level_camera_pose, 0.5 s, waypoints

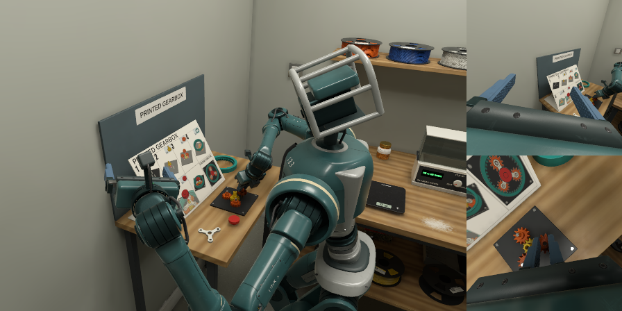R 58 778 1189, -29 85 44, 83 0 55, 17. L -193 381 636, -39 7 92, 90 24 36, 110. Base. Camera 1653, 1 47 88, 100 -3 0
R514694547471585544583500555017 L452595409461507592590524536110 B500500500

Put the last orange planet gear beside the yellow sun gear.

R514698547471585544583500555000
